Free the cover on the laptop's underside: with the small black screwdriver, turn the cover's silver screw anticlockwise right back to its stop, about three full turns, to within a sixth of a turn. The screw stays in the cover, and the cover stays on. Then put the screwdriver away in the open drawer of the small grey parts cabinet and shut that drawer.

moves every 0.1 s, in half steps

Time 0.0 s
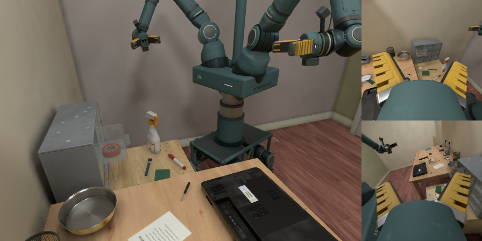C526 R456536538532507406406514469087e481464614 L569527419400507503504511599087e614461474

hold
R500504500 L500504500
R500516500e500516500 L500516500e500516500
R500532500e501532502 L500532500e500532500
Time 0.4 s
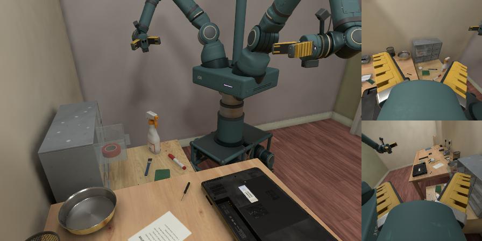C526 R456538538532507406406514469087e480465614 L569530419400507503504511599087e614462474

R500546500e500544500 L500546500e500544500
R500552500e493548498 L500552500e500548494
R500550500e494548500 L500550500e502546496
R500546500e497544500 L500546500e500544497
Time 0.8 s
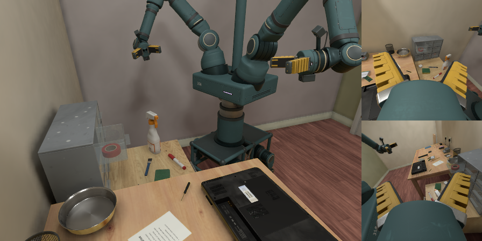C526 R456549538532507406406514469087e479475614 L569540419400507503504511599087e614472473

R500540500e500540500 L500540500e500542500
R500538500e503538500 L500538500e498540501
R500540500e500542500 L500540500e498542501
R500542500e500542500 L500542500e500542500
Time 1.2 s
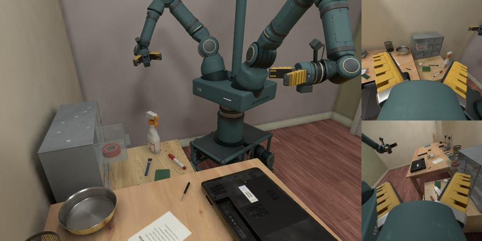C526 R456557538532507406406514469087e480484614 L569549419400507503504511599087e614481473

R500542500e500542500 L500542500e501542502
R500532500e506536500 L500532500e500538506
R500518500e510524502 L500518500e499526508
hold
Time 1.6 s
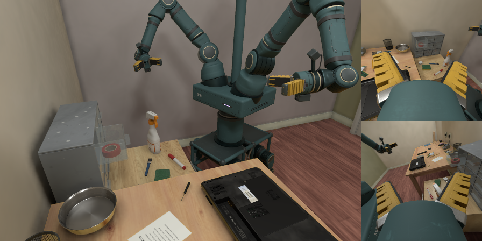C526 R456563538532507406406514469087e481491614 L569555419400507503504511599087e614489474

hold
hold
hold
hold
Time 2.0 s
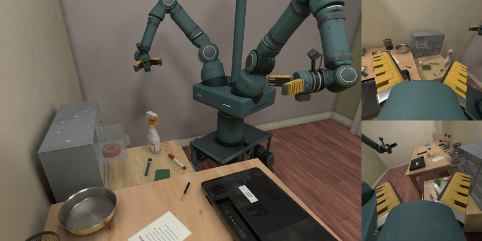C526 R456563538532507406406514469087e481492614 L569555419400507503504511599087e614489474

L494504500498500494500
L489508496493502488500
L479514494485504479500
L469520492477508470500
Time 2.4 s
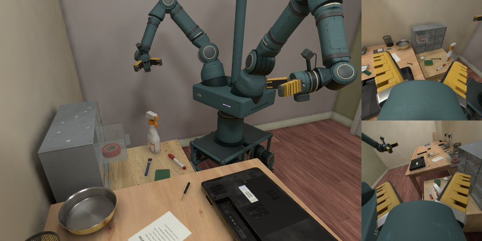C526 R456563538532507406406514469087e481492614 L566556418401516504507516598087e613488475

L457528489467512460500
L452534486457516455500
L445538484447524453500
L442540484440532454500
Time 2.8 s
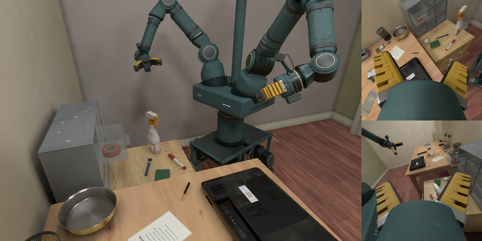C526 R456563538532507406406514469087e481492614 L555564415414550506532544584087e609486476

L443540482438540461500
L445542484435548466500
L449540483437552472500
L452540486438558473460
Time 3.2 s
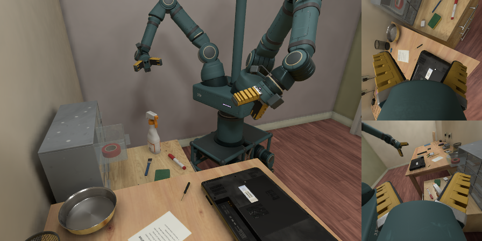C526 R456563538532507406406514469087e481492614 L543573411431572505568562539087e604487472

L453538487440562475460
L456536488445564478460
L457536486448570478500
L460536489452572480500
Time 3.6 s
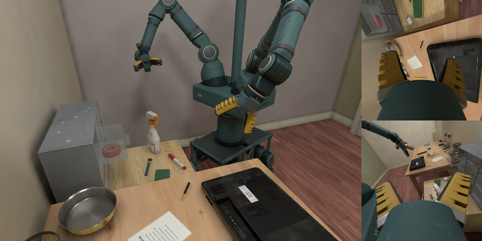C526 R456563538532507406406514469087e481492614 L534581409446584504581553476065e598491466

L461536491455572483460
L463534490456574485460
L464534488459578485460
L463534490463578484460
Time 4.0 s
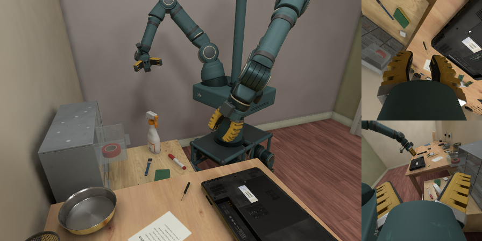C526 R456563538532507406406514469087e481492614 L526588406458591504556529422026e591496461

L465534490466580484463
L465532490467580486500
L468532490468580487500
L467534491471584488500
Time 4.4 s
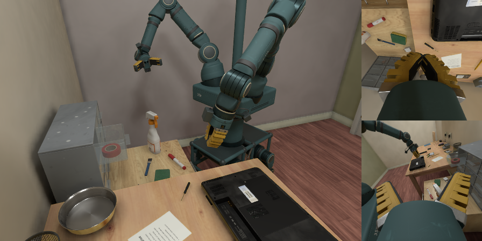C526 R456563538532507406406514469087e481492614 L518595404470595503502504400000e583503455

L469534492476584487500
L468532490477584488500
L469532492480586488500
L468532493481588487500
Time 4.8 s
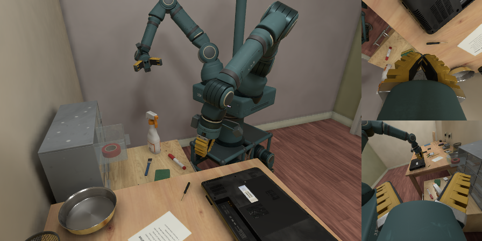C526 R456563538532507406406514469087e481492614 L513602403480598503449492415000e577511450

L469532492483586489500
L469532492485588489500
L472534492488588489500
L472532492491586489500
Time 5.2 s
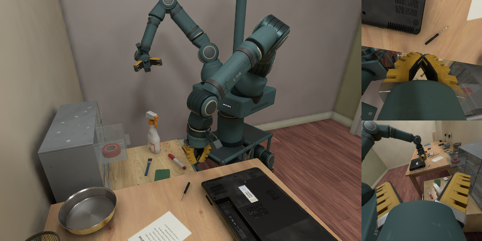C526 R456563538532507406406514469087e481492614 L505609401491600502405492471000e570521446

L472530492492582491500
L476526494494574492500
L482520494496560493500
L486516496496548493500
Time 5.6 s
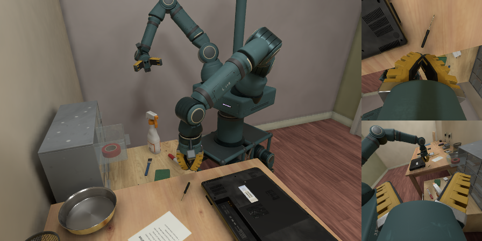C526 R456563538532507406406514469087e481492614 L501614399498600502402498521000e564529444

L489512496496532495500
L492508499497520497500
L497504500499510498500
hold
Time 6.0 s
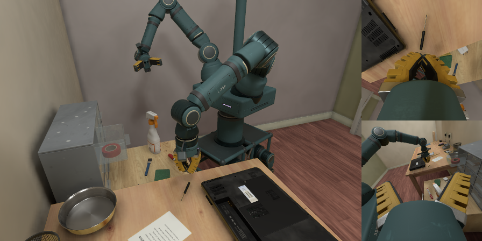C526 R456563538532507406406514469087e481492614 L500616399500600500406500534000e562532444

hold
hold
L499506493
L494514484
L491526471
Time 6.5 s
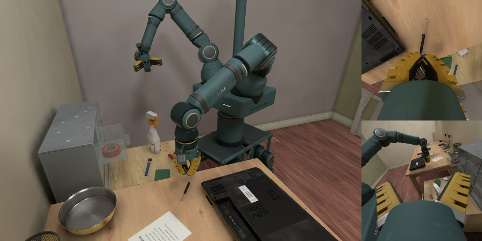C526 R456563538532507406406514469087e481492614 L499618397500600500406500533000e561534443

L485536460
L484544453
L483546452
L486540462
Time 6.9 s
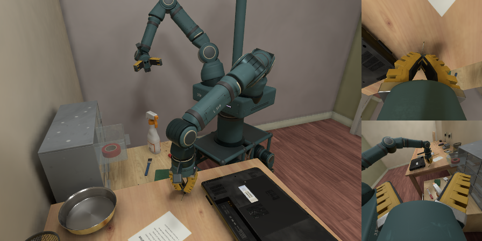C526 R456563538532507406406514469087e481492614 L496626388500600500406500533000e554549443

L490534472
L494526487
L499520498
L502510506
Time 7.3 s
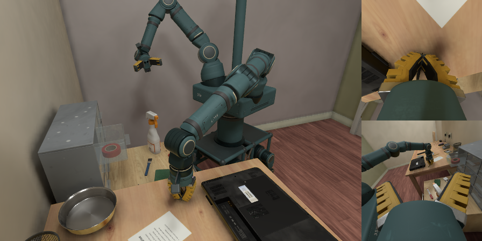C526 R456563538532507406406514469087e481492614 L495632385500600500406500533000e550558444

L505504512500496500500
L503500516500488500500
L500500518500480500500
L500500521500470500500
